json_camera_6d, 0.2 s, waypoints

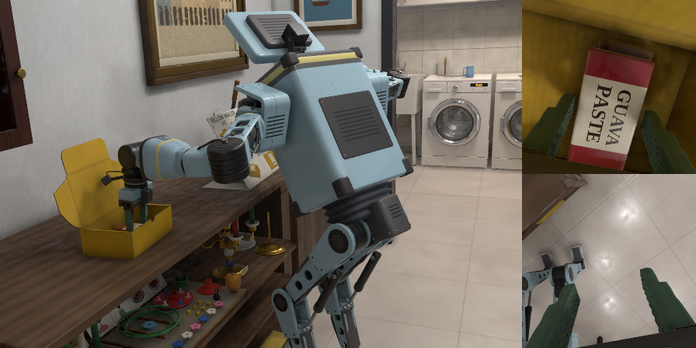R 274 -226 2260, 12 97 21, 75 -23 62, 59. L -357 148 1562, -4 96 28, 29 -25 92, 62. Base. Camera 1344, -5 -97 -25
{"right": {"position": [0.274, -0.226, 2.260], "rotation": [-0.652, -0.085, 0.753, 0.749, -0.228, 0.623], "gripper": 0.059}, "left": {"position": [-0.357, 0.148, 1.562], "rotation": [-0.955, -0.120, 0.272, 0.294, -0.254, 0.921], "gripper": 0.062}, "base": [0.000, 0.000, 0.000]}

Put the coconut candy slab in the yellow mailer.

{"right": {"position": [0.275, -0.225, 2.260], "rotation": [-0.651, -0.079, 0.755, 0.750, -0.223, 0.623], "gripper": 0.059}, "left": {"position": [-0.359, 0.122, 1.556], "rotation": [-0.955, -0.120, 0.271, 0.293, -0.254, 0.922], "gripper": 0.062}, "base": [0.000, 0.000, 0.000]}
